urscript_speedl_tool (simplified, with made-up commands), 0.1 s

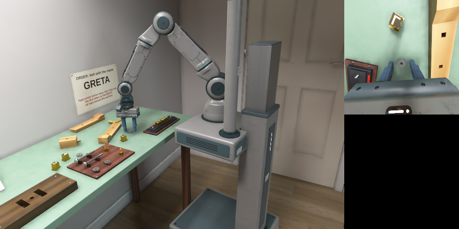R -242 525 1195, 1 100 0, -98 1 19, 42. Base. Camera 545, -1 35 94, 100 4 0

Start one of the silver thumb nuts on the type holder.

speedl(in_tool([0.001, -0.003, 0.010, 0.00, 0.00, 0.00]), a=5)
rq_move(157)
set_base([0.000, 0.000, 0.00])
